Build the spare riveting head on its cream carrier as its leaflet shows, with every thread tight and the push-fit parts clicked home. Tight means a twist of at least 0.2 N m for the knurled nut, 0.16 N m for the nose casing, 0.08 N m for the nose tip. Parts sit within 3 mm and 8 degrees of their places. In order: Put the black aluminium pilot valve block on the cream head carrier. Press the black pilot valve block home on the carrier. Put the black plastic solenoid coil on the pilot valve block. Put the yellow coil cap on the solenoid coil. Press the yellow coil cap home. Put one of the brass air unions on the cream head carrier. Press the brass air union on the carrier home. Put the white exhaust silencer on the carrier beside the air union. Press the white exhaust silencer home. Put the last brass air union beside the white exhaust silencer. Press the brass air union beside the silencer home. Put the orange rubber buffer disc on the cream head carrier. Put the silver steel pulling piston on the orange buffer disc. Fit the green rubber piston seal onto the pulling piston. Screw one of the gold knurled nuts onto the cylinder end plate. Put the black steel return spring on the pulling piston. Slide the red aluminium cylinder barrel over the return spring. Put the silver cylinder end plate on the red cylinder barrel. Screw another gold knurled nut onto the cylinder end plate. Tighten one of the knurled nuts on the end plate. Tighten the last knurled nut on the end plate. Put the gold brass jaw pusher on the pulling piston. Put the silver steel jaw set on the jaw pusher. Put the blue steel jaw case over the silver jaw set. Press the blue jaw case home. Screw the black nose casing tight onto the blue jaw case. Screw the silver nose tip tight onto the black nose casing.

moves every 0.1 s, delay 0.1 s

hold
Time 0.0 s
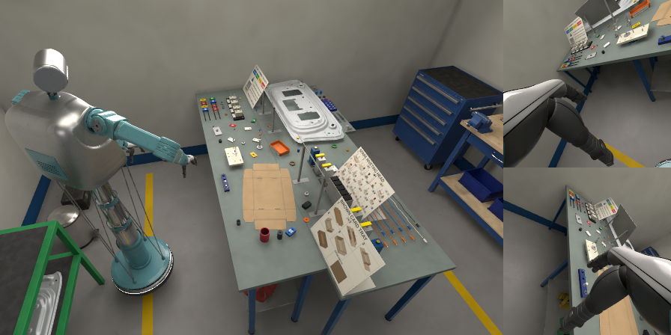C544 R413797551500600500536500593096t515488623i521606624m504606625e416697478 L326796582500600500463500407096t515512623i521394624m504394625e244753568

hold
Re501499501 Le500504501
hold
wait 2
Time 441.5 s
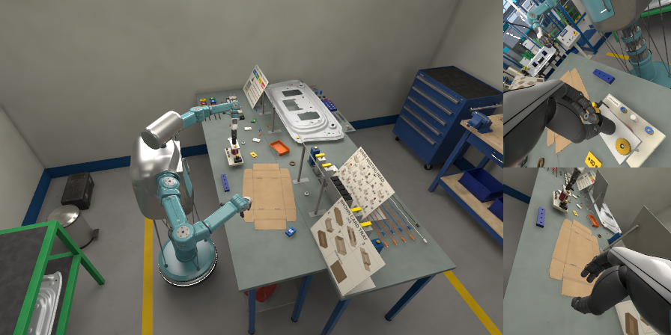C544 R498809481500600500541500591040t515519624i524574625m507574625e435764413 L475821665500600501476499597019t515472624i524438625m506439625e408771665

L499499500499446499500t500501500
L500499500499446499500
L499499500499447499500i500499500m500497500
L499499500500451499500i500498500
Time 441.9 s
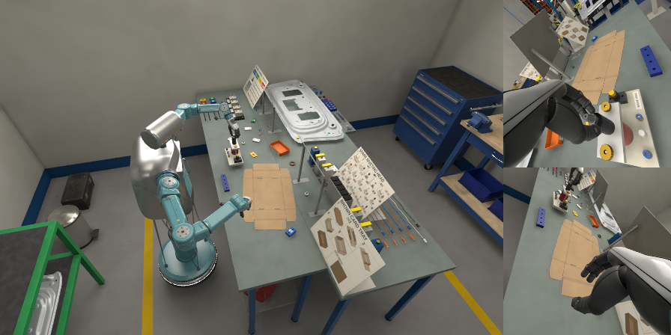C544 R498808481500600500541500591040t515519624i524574625m507574625e435764412 L475820666499600501415499553022t515473624i524436625m506436624e386770672

L500499499500454499500
L501499499499457499500m500498500
L500500500499457499500m500499500e494494501
L500500500500456499500m500499501
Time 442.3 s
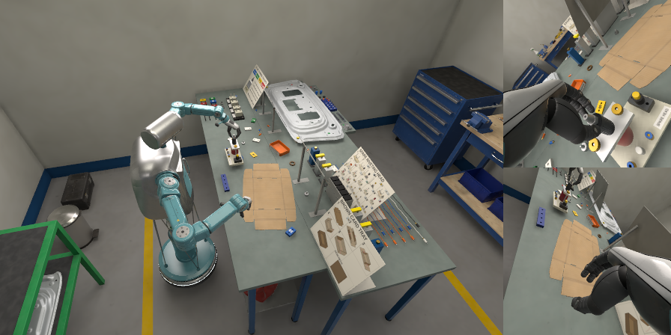C544 R498808481500600500541500591040t515519624i524574625m507574625e435764413 L475820665499600500401499484024t515473624i524434625m506433625e379767673

L500499500500453499500
L501500500500449500500
L501500500500446500500
L501500500500446500500
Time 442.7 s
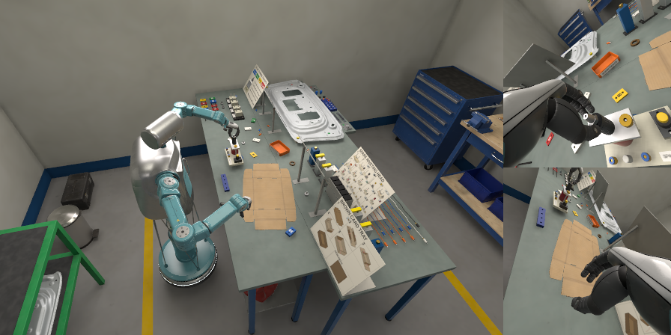C544 R498808481500600500541500591040t515519624i524574625m507574625e435764413 L475820665500600499430500428025t515473624i524434625m506433625e388769672

L500500500501446500500e545507487
L500500500501446501500t500497500i500501500m500503500
L500500500500446501500t500495500i500503500m500505500
L500501499500450501500m500505500e542501480
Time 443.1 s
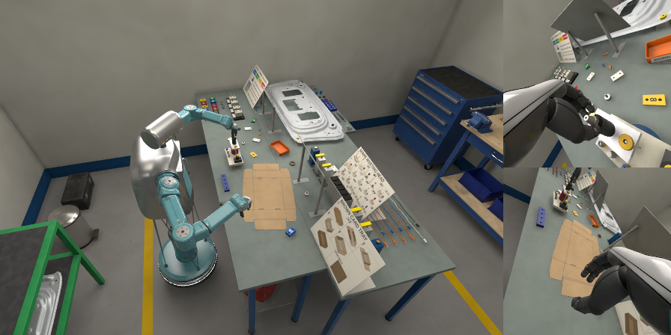C544 R498808480500600500541500591040t515519624i524574625m507574625e435764413 L475820666501600500509500400019t515471624i524436625m506436626e406772666

L500501499500467501500t500501500i500504501m500505500e527493487
Li500504501
Lt500499500i500499500m500501500e502494499
L499500500500504501500t501492498i500501498m500503498
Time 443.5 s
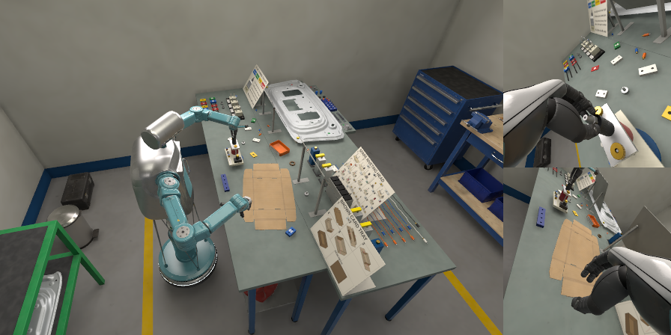C544 R498808481500600500541500591040t515519624i524574625m507574625e435764413 L475820666501600500529500404017t515471624i524439626m506439626e413770662

L500500500500522500500t501486496i499503498m500506497
L500501500500541500500t501484495i499506498m500507496
L499500501500551500500t501487496
L499500501500553500500
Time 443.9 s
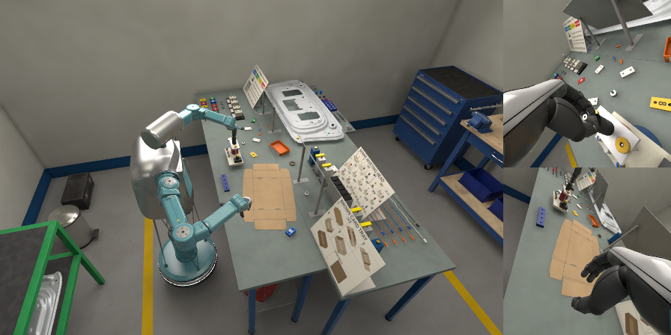C544 R498808480500600500541500591040t515519624i524574625m507574625e435764412 L475820665500600500481500402011t517467624i523441624m506440624e402768668

L500500501500554500500t499487496m500506498
L500500501500554500500
L500500501500554500500
L500500501499553500500
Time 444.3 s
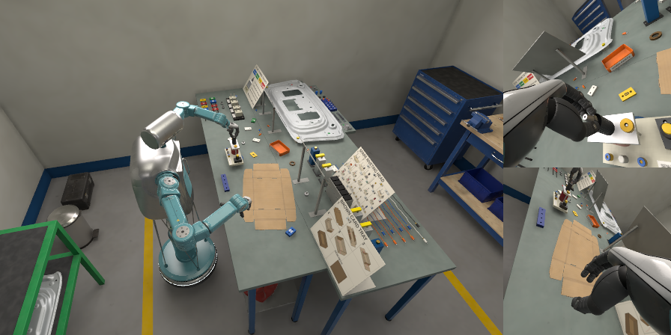C544 R498808481500600500541500591040t515519624i524574625m507574625e435764413 L475820665499600501413499452011t517467624i523441624m506440625e385767673

L500500501499549500500
L500500501499546499500
L500500501500543499500
L500499501500542499500
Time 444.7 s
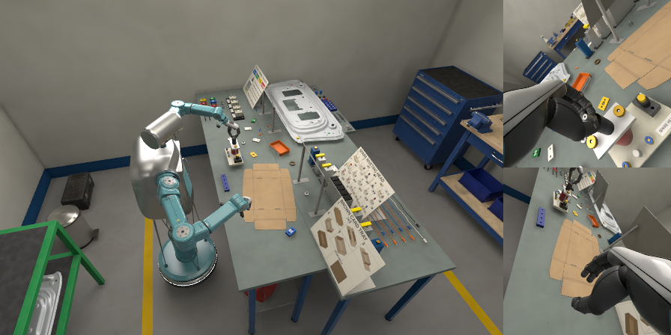C544 R498808481500600500541500591040t515519624i524574625m507574625e435764413 L475820665499600500400499507011t517466624i523441624m507440625e380766673

L501500501500542500500e515502498
L501500501499545500500t498488496
L501499501499548500500
L501500500500551500500
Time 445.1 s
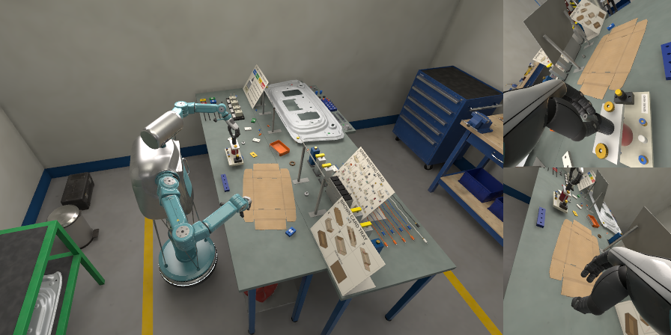C544 R498808480500600500541500591040t515519624i524574625m507574625e435764413 L475820666500600500425500566011t517466624i523440624m507440625e389768672

L501500500500553500500e553503483
L501500500500554500500
L501500500500553501500
L501499499500536501500t497489497
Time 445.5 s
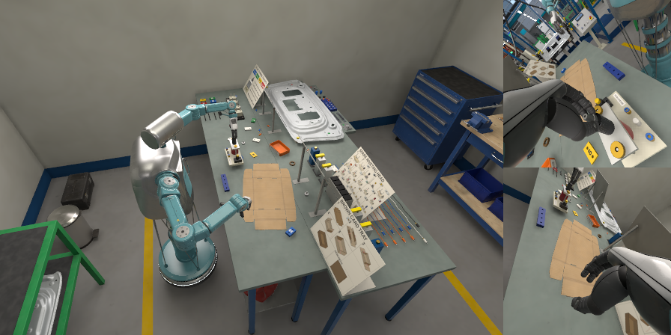C544 R498808481500600500541500591040t515519624i524574625m507574625e435764413 L475821666501600500491500600011t517466623i523440624m507440625e413769662

L501499499501516501500
hold
hold
Lt496493498i500502500m499505498
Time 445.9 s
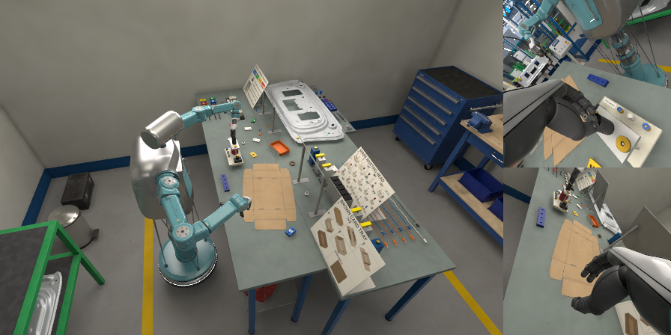C544 R498808481500600500541500591040t515519624i524574625m507574625e435764413 L475820666500600500505500600011t516466624i523440624m507440625e418769659

hold
Lt497493497i500502499m500505498
Lt499497499i500501499m500502499
L501500499500499500500t501500500i500499500m501500500
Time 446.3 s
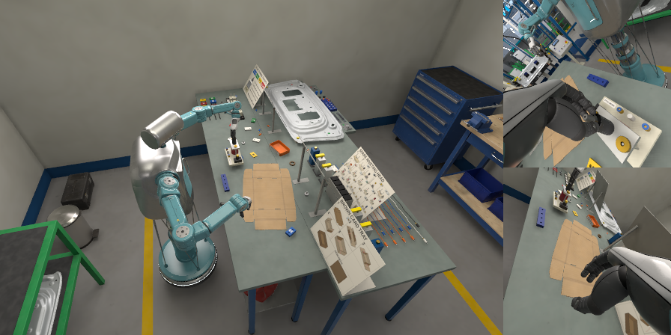C544 R498808481500600500541500591040t515519624i524574625m507574625e435764413 L475820666500600500505500600013t516467624i524440624m506439625e418769659

Lt500501500i500499500m500499500
L500500500500499500500t500501500i500498500m500498500
L500501500500483500500t499502500i500497500m500497500e481498515
L500501500500462500500t500503500i500496500m500496500
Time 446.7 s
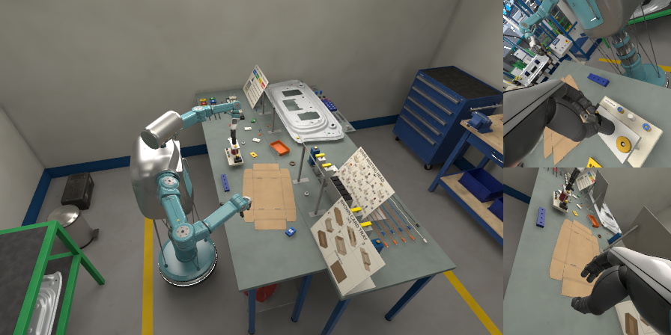C544 R498809480500600500541500591040t515519624i524574625m507574625e435764413 L475821665500600501496499600017t516470624i524438624m506437625e415768661

L498500501499450500500t500503500
L498499501499447499500t500502500m500497500
L499499500499447499500t499501500i500499501
L500499499499448499500t499501500
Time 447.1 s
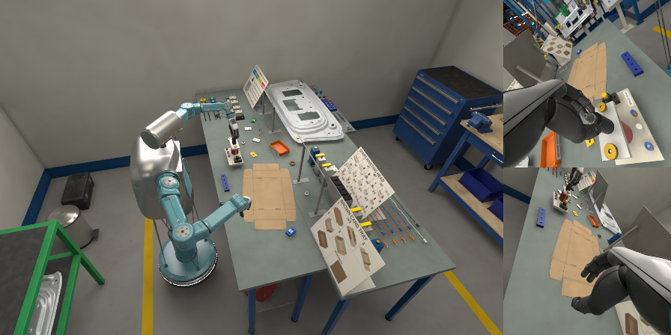C544 R498808481500600500541500591040t515519624i524574625m507574625e435764413 L475821666500600501430499571023t516472624i524435625m506433625e391768671

L500500499499451499500i500499501e464490507
L500500500500455499500
L500500500500458499500
L500500499499458500500
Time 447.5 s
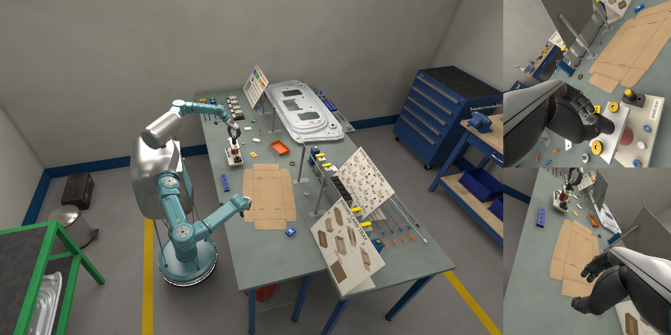C544 R498808481500600500541500591040t515519624i524574625m507574625e435764413 L475821666500600501401499513024t515473624i524434626m507433625e380765673

L500500499499457500500
L500499500500455499500
L501499501501452499500
L501499501500449499500
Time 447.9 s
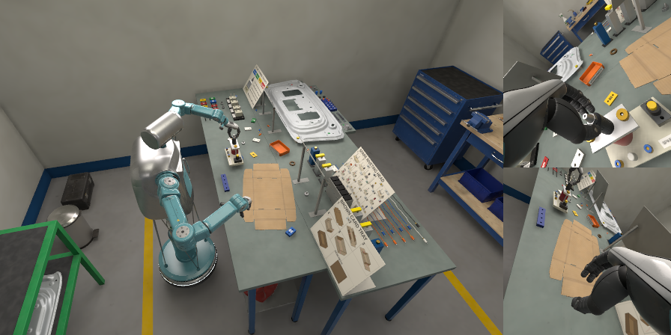C544 R498808481500600500541500591040t515519624i524574625m507574625e435764413 L475820665500600500413500451024t515473624i524434626m507433625e383765673

L501500500500447500500e538501493
L500501500500446500500
L501500501501446501500
L500501500500446501500t500495500i500506500m500505500
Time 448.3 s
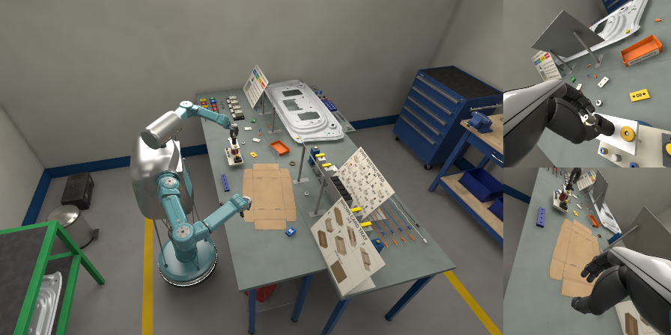C544 R498808481500600500541500591040t515519624i524574625m507574625e435764413 L475820666501600500472500404024t515473624i524434626m506433625e399767669

L500500499500446501500e546502479
L499501499500458501500i500506500m500505500
L500500499501478501500t499500500i500502500m500501500e518495490
L499500500t500496499i499502499m500502499
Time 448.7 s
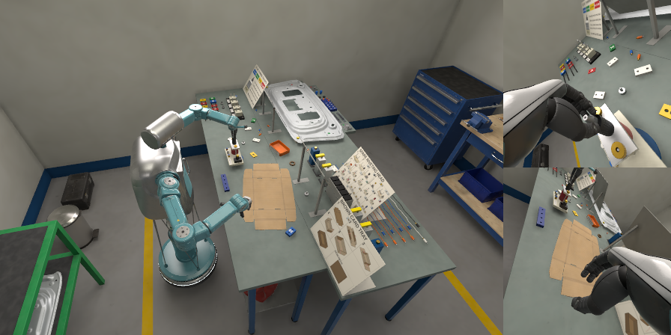C544 R498808480500600500541500591040t515519624i524574625m507574625e435764413 L475820665501600500528500404015t515469624i524440626m507438626e413767663

Lt501490497i499505498m500504498
L500500500499512501500
L500500500499532500500t501490497i499505498m500505498
L499500500500547500500
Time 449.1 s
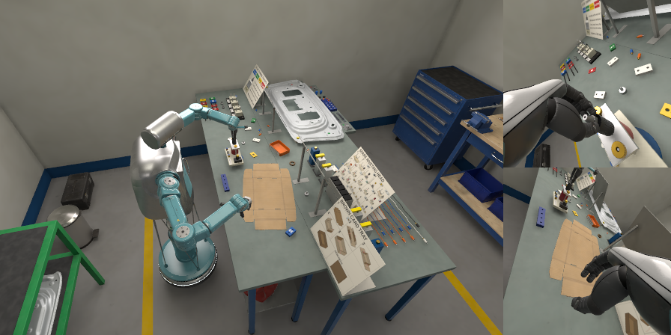C544 R498809480500600500541500591040t515519624i524574625m507574625e435764413 L475820665500600500509500400012t516467624i524442625m507439625e409766665

L499500500500553500500t500490497i499504499
L499500501500554500500t499489497i499505499m499505498
L499500501500554500500t498487496m499506498
L499500501500554500500i499506498
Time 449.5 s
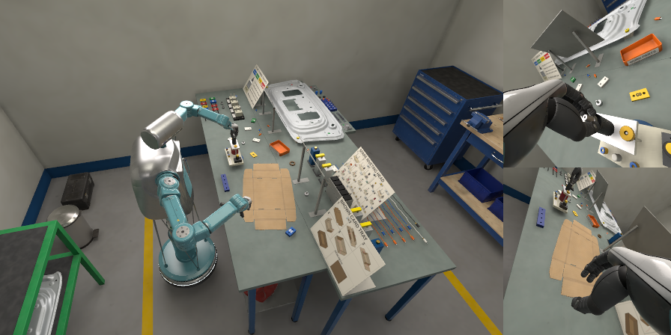C544 R498808480500600500541500591040t515519624i524574625m507574625e435764412 L475821665500600500437500422011t517467624i523442625m506440625e391765671

L499500501499554500500t498487496
L499500501499551500500
L499500501500547499500
L499500502500544499500
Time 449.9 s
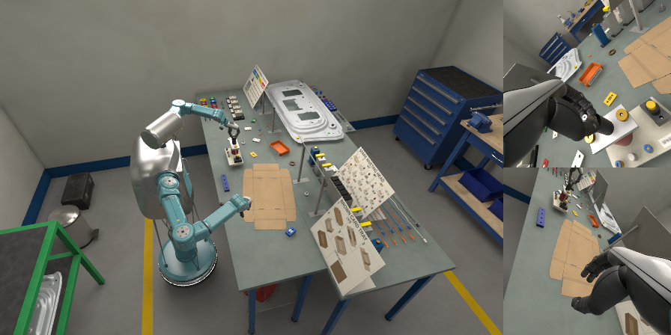C544 R498808481500600500541500591040t515519624i524574625m507574625e435764413 L475821665499600501401499484010t517466624i524442625m506440625e380764673

L500500502499542500500
L501500502499541500500e512499499
L501500502500543500500
L501499502500547500500t497488496i499505498
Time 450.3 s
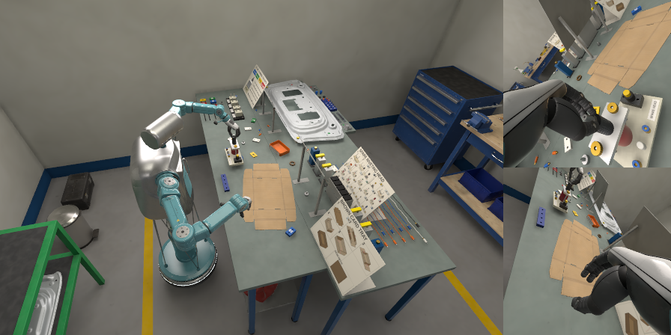C544 R498808480500600500541500591040t515519624i524574625m507574625e435764413 L475821665499600501414499551010t517466624i524442625m506440625e384765673

L501500502499550500500
L501500501499552500500
L501500501500553500500
L502500501500554500500e564500471
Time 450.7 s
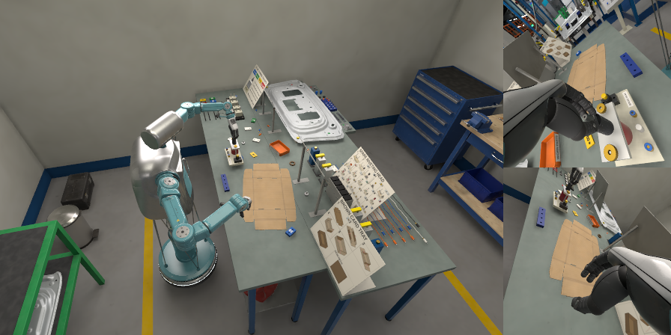C544 R498808481500600500541500591040t515519624i524574625m507574625e435764413 L475821666500600501463499593010t516466624i524442625m506439625e403768668

L502499500500546500500
L502499500500526500500
L501499499500509501500t496489496m500507496
hold
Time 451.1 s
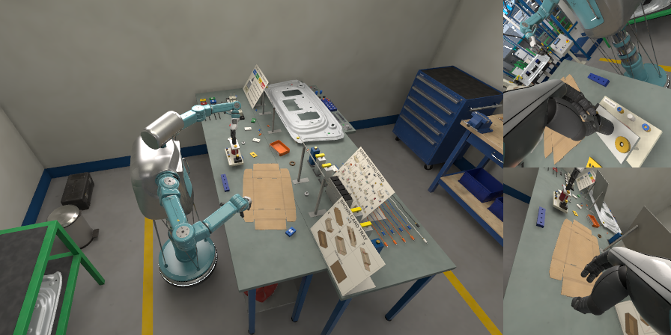C544 R498808481500600500541500591040t515519624i524574625m507574625e435764413 L475821666500600500505500600010t516466624i524442625m506439625e418767659

hold
Lt497490497i499504499m500506498
Lt499496499i500502500m500503499
Lt500501500i500499500m499500500
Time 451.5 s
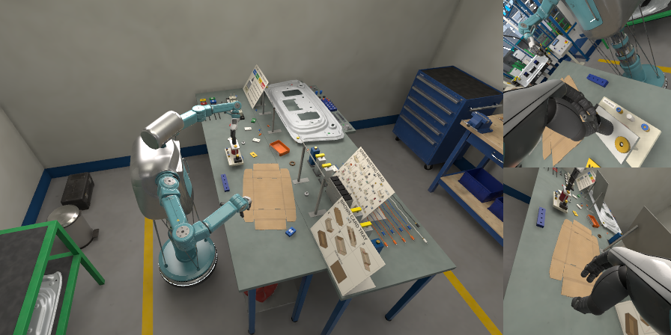C544 R498808481500600500541500591040t515519624i524574625m507574625e435764413 L475821666500600500505500600011t515466624i524442625m506439625e418767659

L502500499500496500500t500501500m500499500
L502500500500479499500t500501500i500498500m500498500e474498517
L501500500500459499500t500501500i500498500m500497500
L499500500499449500500t499503500i500497500m500496500
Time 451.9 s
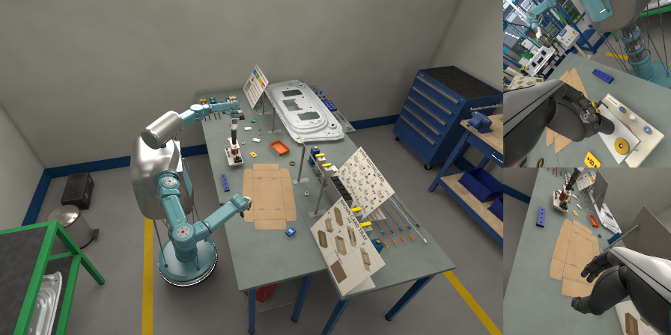C544 R498808480500600500541500591040t515519624i524574625m507574625e435764413 L475821666500600501476499597016t516469624i524439625m506437625e408767665

L499500500499446500500m500498500
L500500500499447499500i499498499e448492516
L500500500499448499500t500501500i500498500
L499499500499452499500t500501500i500497500m500499500
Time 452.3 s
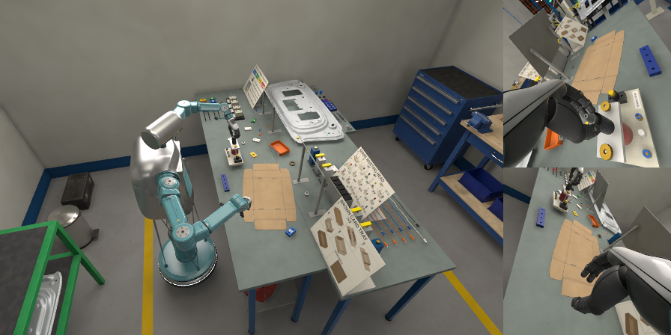C544 R498808481500600500541500591040t515519624i524574625m507574625e435764413 L475821666499600501416499554021t515471624i524436625m506434625e387764672

L499500499500456499500
L500500499500459499500t500501500
L500500499500459499500t500501500
L500500500500459499500
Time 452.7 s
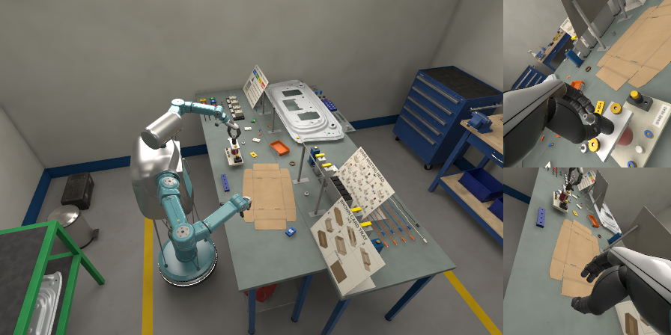C544 R498808481500600500541500591040t515519624i524574625m507574625e435764413 L475821665499600501401499488024t515472624i524434625m506434625e380763673

L501499501500456499500
L501499501500452500500
L501500500500448500500e530498496
L501501500500447500500
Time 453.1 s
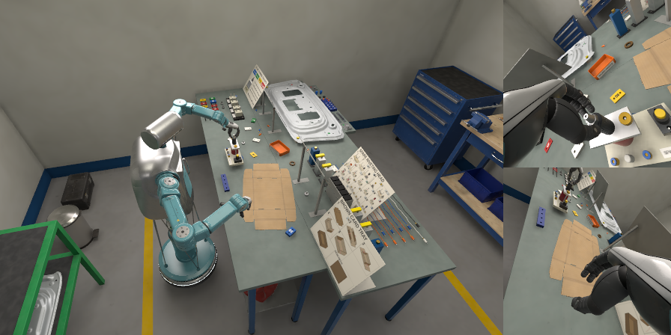C544 R498808481500600500541500591040t515519624i524574625m507574625e435764413 L475821665500600500425499434024t515472624i524434625m506434625e387763672

L501500500501446500500
L500500500500446500500i500499500
L500500500500446500500t500496500i500504500m500504500e546502482
L500501500500446501500
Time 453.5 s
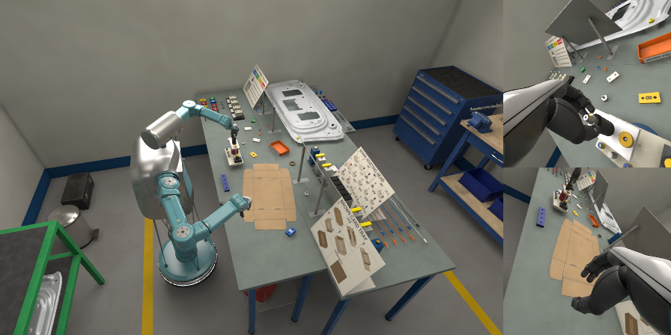C544 R498808481500600500541500591040t515519624i524574625m507574625e435764413 L475820666502600500492500400022t515472624i524434625m506434625e405764667

L500500499500459502500m500504500
L499501499500480502500t500501500i500504500m500504500
Lt500498500i499500500m500501500
Lt501492498i499503499m500503499
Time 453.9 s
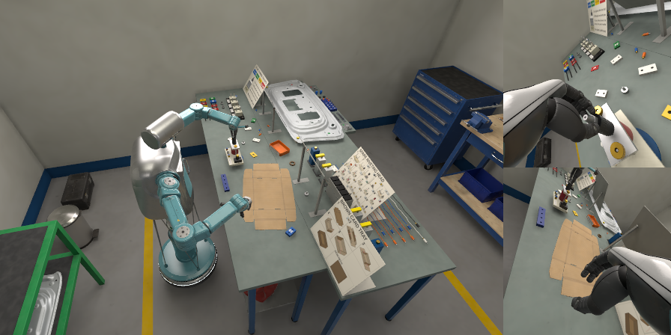C544 R498808481500600500541500591040t515519624i524574625m507574625e435764413 L475820666500600500529500404016t515470624i524439625m506439625e413765662

L500500500500514500500t501489497i499503499m500503498
L500500500500535500500
L500500501500549500500t500491498i500504499m500504499e461493519
L499500501500553500500t500490497i500504499m500505498
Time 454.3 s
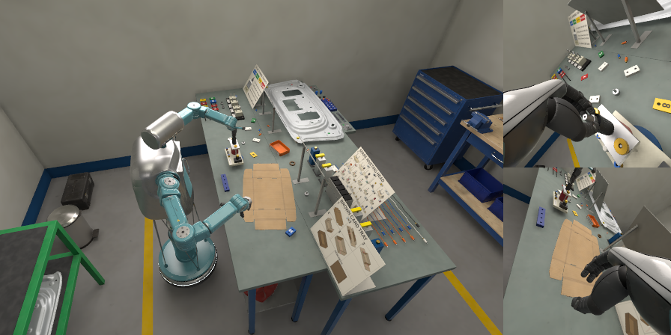C544 R498808480500600500541500591040t515519624i524574625m507574625e435764412 L475821665500600500488500401012t516467624i523440625m506440624e404764667

L499500501500553500500t499488497m500505498
L499500501500554500500t499487496i499504499m500506498
L500500501500554500500t499487496i499505499
L500500501499554500500
